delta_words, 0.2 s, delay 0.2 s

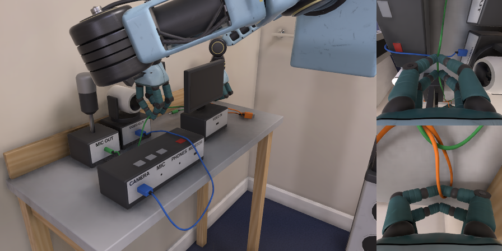R 115 401 1156, 3 100 3, -85 1 52, 0, tips 18 -4 108, 19 5 108, -19 5 108, -19 -4 107. L -87 289 757, 6 100 8, -81 0 59, 0, tips 18 2 131, 19 -7 132, -19 -7 131, -19 5 132. Base. Camera 417, 0 40 92, 100 0 0

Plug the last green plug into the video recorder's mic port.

R right 7 away 10 tipaway 1 cw 5 open 1t500512489i500482483m500483483r500517484 L left 1 near 1 tipaway 0t500472481i500541467m500540467r500460465 B500500500
